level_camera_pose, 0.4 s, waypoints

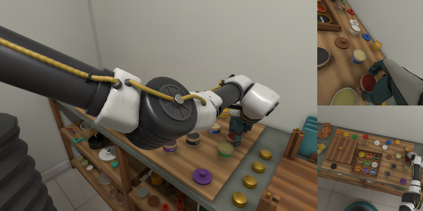R 260 406 526, -1 100 0, 21 0 98, 44, tips 15 16 124, 24 75 125, 6 75 125, -10 40 65, -21 39 59. Base. Camera 456, -2 45 89, 100 3 0
R565602381499600500521500598044t500500500i500500500m500500500r500500500l500500500 B500500500

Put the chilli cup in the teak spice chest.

R565599382499600500521500598028t502522496i499488498m499489497r500500496l501501496
